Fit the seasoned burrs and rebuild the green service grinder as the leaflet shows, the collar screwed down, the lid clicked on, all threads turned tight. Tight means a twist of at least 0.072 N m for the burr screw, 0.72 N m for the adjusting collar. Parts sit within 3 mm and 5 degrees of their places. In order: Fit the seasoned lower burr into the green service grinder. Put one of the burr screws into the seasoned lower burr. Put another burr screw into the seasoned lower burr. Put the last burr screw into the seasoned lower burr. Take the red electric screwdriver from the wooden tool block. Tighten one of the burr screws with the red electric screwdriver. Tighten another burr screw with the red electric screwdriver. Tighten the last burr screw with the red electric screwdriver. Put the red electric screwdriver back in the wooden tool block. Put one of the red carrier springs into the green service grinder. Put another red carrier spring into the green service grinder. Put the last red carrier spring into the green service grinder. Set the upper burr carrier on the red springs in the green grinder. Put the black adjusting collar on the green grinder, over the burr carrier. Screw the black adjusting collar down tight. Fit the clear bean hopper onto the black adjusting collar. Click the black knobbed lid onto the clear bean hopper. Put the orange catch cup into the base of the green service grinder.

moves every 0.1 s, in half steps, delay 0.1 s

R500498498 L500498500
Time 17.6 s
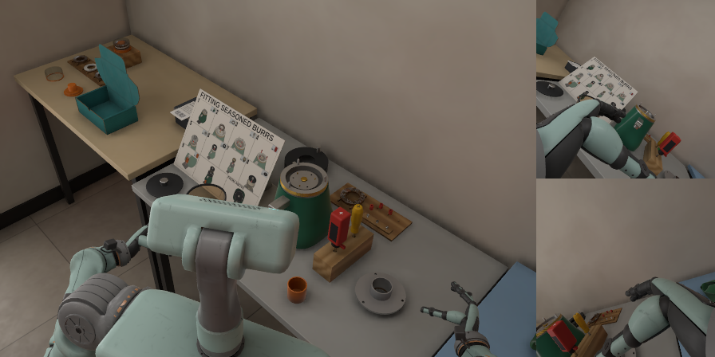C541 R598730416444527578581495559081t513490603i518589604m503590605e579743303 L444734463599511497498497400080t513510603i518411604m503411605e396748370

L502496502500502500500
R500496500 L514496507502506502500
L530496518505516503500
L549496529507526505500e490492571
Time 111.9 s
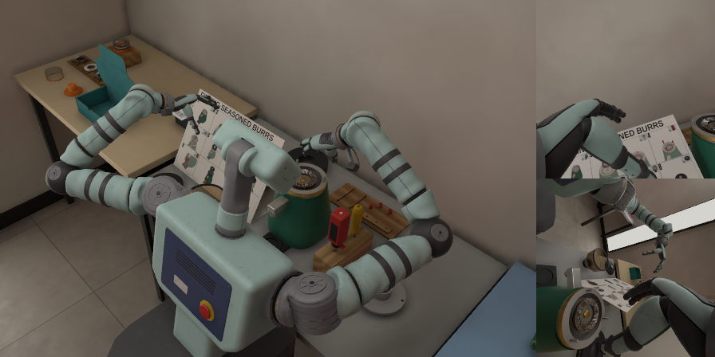C541 R539712515507591542406492534066t513501605i518580606m503580605e593706439 L458708556562578496449537422080t513510603i518411604m503411605e367721504

R527550448475524509500m500499500
R528548447475524509500
R529548445475524509500
R528544447475522509500
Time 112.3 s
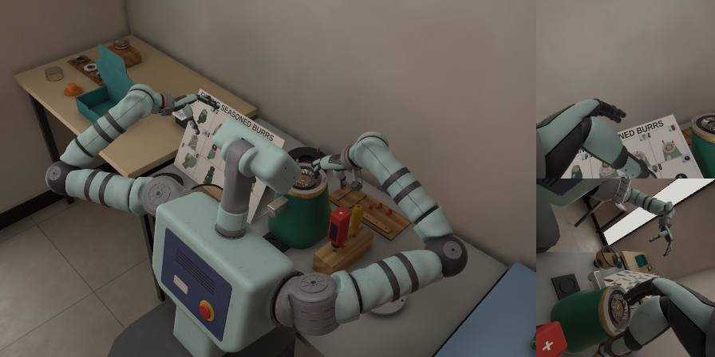C541 R545724504506597523415493552067t513499605i517579606m503579605e598708428 L458708556562578496449537422080t513510603i518411604m503411605e367721504

R527544448475522509500
R523538458478522509500
R517530470480520509500
R509518481486512506500
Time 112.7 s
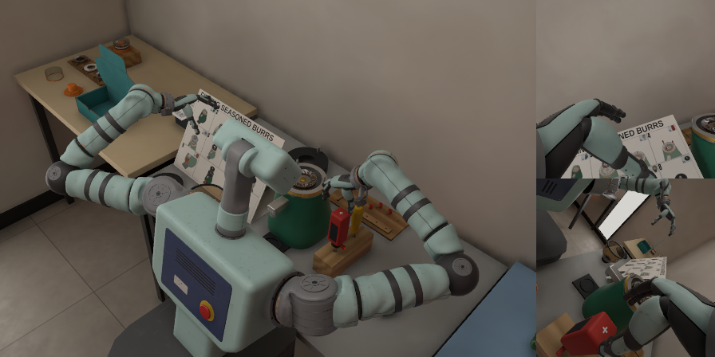C541 R550733494501600505425498567067t513499605i517579606m503579605e602710417 L458708556562578496449537422080t513510603i518411604m503411605e367721504

hold
hold
R501520499499506499500
R504544501499512499500
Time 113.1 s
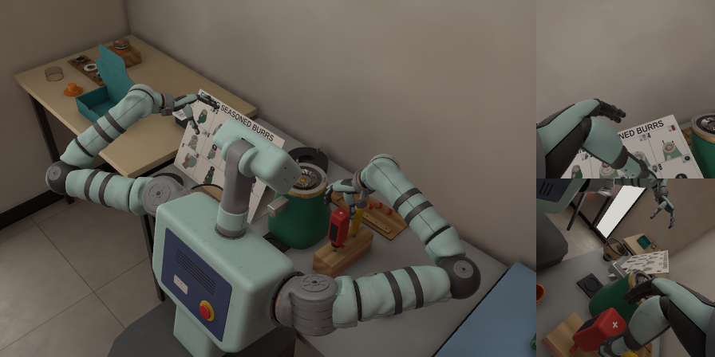C541 R551737492500600499429500571067t513499605i517579606m503579605e602711415 L458708556562578496449537422080t513510603i518411604m503411605e367721504

R504548501501510499500
R504544498501506499500
R503538497
R500532497
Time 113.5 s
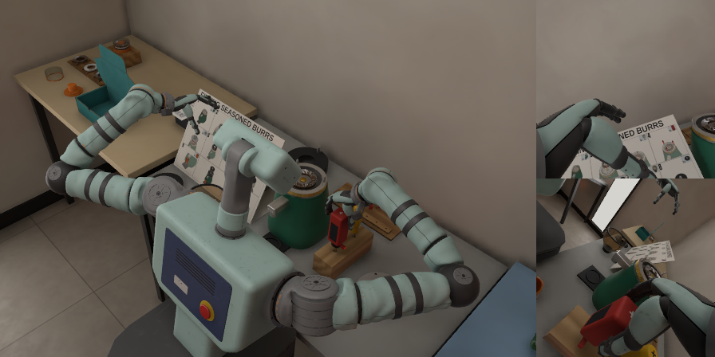C541 R552748493500600500433500574067t513499605i517579606m503579605e603716413 L458708556562579496449537422080t513510603i518411604m503411605e367721504

R497518497
hold
R500498497
hold
Rt500502500i500499500m500497500
Rt500504500i500496500m500495500
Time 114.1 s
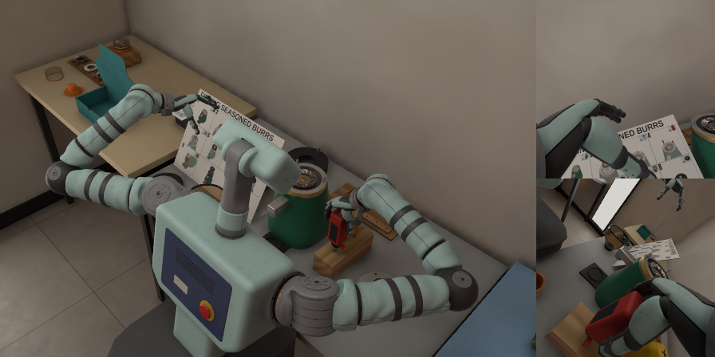C541 R552750493500600500433500574067t513499605i517578606m503579605e603718413 L458708556562578496449537422080t513510603i518411604m503411605e367721504

Rt500504500m500495500
Rt500504500i500496500m500495500
Rt500504500i500496500m500495500
Rt500504500m500495500
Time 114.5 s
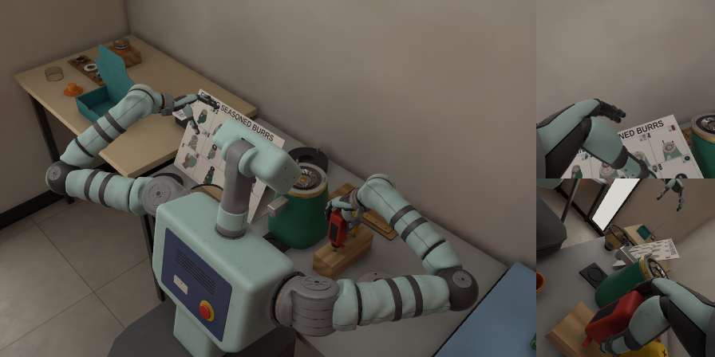C541 R552750493500600500433500574057t513504605i517574606m504573605e603718413 L458708556562578496449537422080t513510603i518411604m503411605e367721504

Rt500504500i500496500m500495500
Rt500504500i500496500m500495500
Rt500504500i500496500m500495500
Rt500504500i500496500m500495500
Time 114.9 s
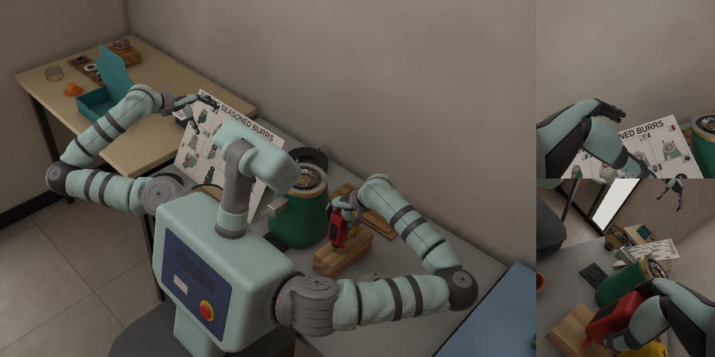C541 R552750493500600500433500574046t513509605i517569606m504566605e603718413 L458708556562578496449537422080t513510603i518411604m503411605e367721504

Rt500504500i500495500m500495500
Rt500504500i500495500m500501500
Rt500499500i500494500
Ri500494500m500501500
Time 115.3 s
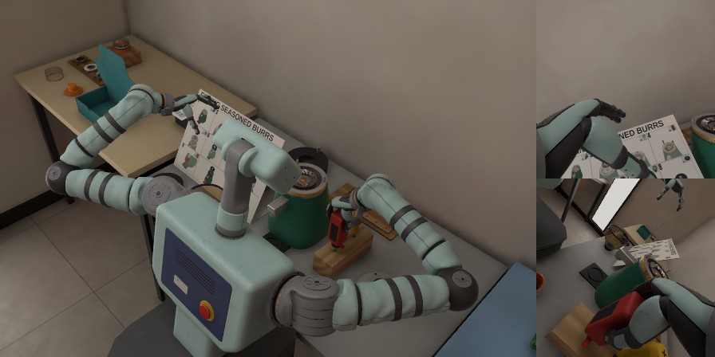C541 R552750493500600500433500574040t513511605i517564606m504564606e603718413 L458708556562578496449537422080t513510603i518411604m503411605e367721504

Rt500512498i500492498m500495499
Rt502526494i500486496m500490497
Rt503535490i500480494m500488497
Rt503533490
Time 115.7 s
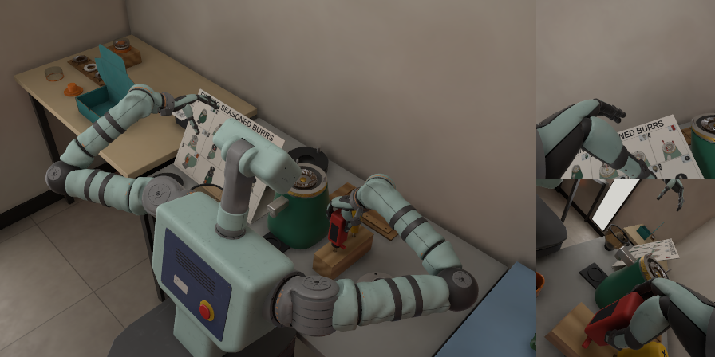C541 R552751493500600500433500574036t513513604i518562605m503563605e603718413 L458708556562578496449537422080t513510603i518411604m503411605e367721504

Rt503533490i499479494m500488497
hold
hold
R500472497500502500500
R500446497
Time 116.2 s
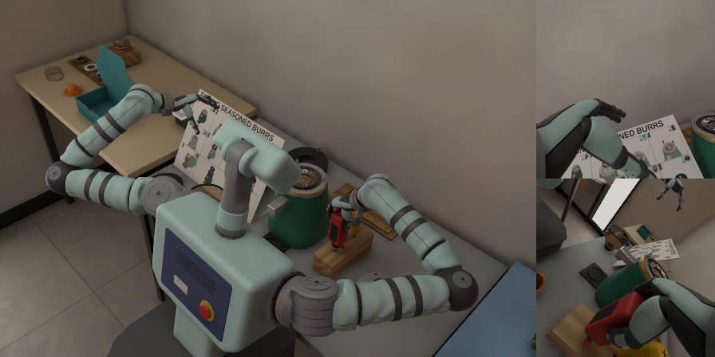C541 R552750493500600500433500574036t513513604i518562605m503562605e603718413 L458708556562578496449537422080t513510603i518411604m503411605e367721504

R500430497
R500422497
R500420497
R497422500
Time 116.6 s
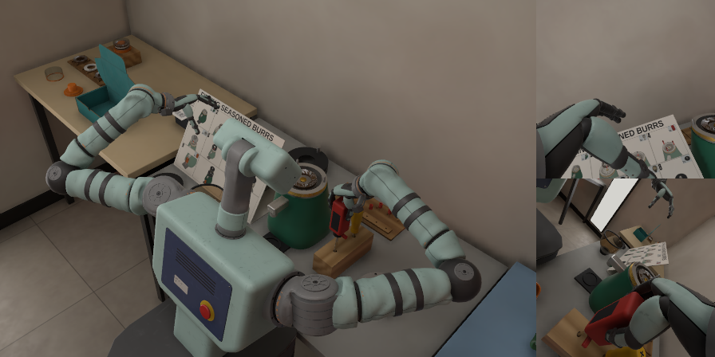C541 R552735493500600500434501575036t513513605i517562605m503562605e602707414 L458708556562578496449537422080t513510603i518411604m503411605e367721504

R495416511500504500500
R492412526500508500500
R487412540500510500500
R482416552500512500500
